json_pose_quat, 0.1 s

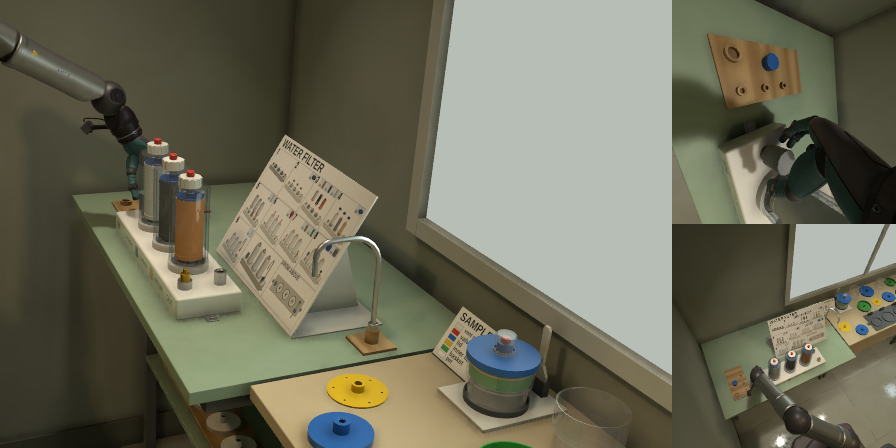R 596 203 88, -6 -52 -85, 85 42 -32, 57, tips 15 10 124, 24 83 125, 6 82 125, -10 40 65, -22 39 59. Base. Camera 90 -1597 744, 46 82 -35, 89 -46 8
{"arm": {"position": [0.596, 0.203, 0.088], "rotation": [0.105, 0.475, 0.836, -0.252], "gripper": 0.057, "thumb": [0.015, 0.010, 0.124], "index": [0.024, 0.083, 0.125], "middle": [0.006, 0.082, 0.125], "ring": [-0.010, 0.040, 0.065], "little": [-0.022, 0.039, 0.059]}, "base": [0.000, 0.000, 0.000]}

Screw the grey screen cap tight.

{"arm": {"position": [0.594, 0.203, 0.089], "rotation": [0.160, 0.294, 0.917, -0.217], "gripper": 0.035, "thumb": [0.015, 0.024, 0.124], "index": [0.024, 0.071, 0.125], "middle": [0.006, 0.070, 0.125], "little": [-0.022, 0.039, 0.060]}}
